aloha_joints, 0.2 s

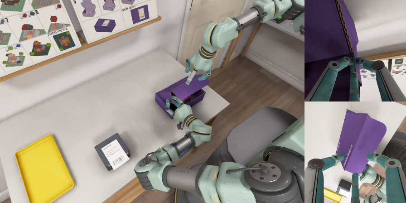R joints 119 12 -117 100 127 -73 -73, 502 -6 1049, 18 6 -98, -98 13 -17, 62, tips 0 -39 147, 34 20 146, -33 20 147. L joints 44 31 -90 122 -3 -106 48, 524 91 917, 99 -5 -15, 1 96 -26, 0, tips 0 9 146, 7 -3 145, -3 -6 145. Torso joints 386. Base. Camera 139 477 1624, 48 -35 -80, -56 -83 2
[0.770, 0.544, -1.570, 2.126, -0.059, -1.856, 0.844, 0.00, 0.000, 0.009, 0.146, 0.007, -0.003, 0.145, -0.003, -0.006, 0.145, 2.082, 0.209, -2.038, 1.741, 2.215, -1.282, -1.268, 0.44, 0.000, -0.039, 0.147, 0.034, 0.020, 0.146, -0.033, 0.020, 0.147, 0.386, 0.000, 0.000, 0.000]

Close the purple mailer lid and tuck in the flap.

[0.771, 0.544, -1.571, 2.125, -0.061, -1.853, 0.846, 0.06, 0.000, -0.008, 0.136, -0.013, 0.008, 0.131, 0.013, 0.008, 0.130, 2.033, 0.052, -2.001, 1.543, 2.364, -1.411, -1.413, 0.44, 0.000, -0.039, 0.147, 0.034, 0.020, 0.146, -0.034, 0.020, 0.146, 0.386, 0.000, 0.000, 0.001]
